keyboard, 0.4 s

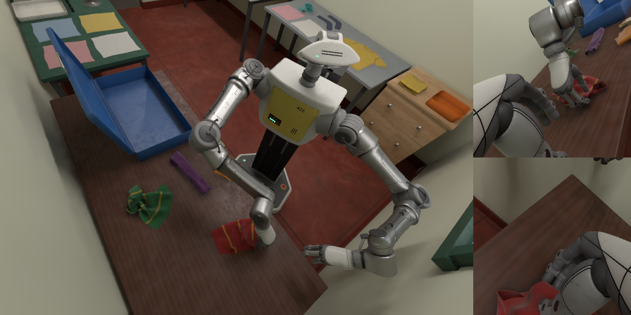R 245 975 220, -16 97 19, 63 25 -73, 19, tips 16 33 134, 25 69 135, 7 68 135, -11 43 72. L 425 866 123, -28 96 5, 95 29 -13, 44, tips 14 -21 134, 26 -81 136, 7 -81 136, -11 -43 72. Base. Camera 1776, 12 84 53, 99 -14 0

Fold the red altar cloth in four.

R> d3 r1 s3 i4 j3 x13 thumb 0 2 0 index 0 -6 0 middle 0 -6 0
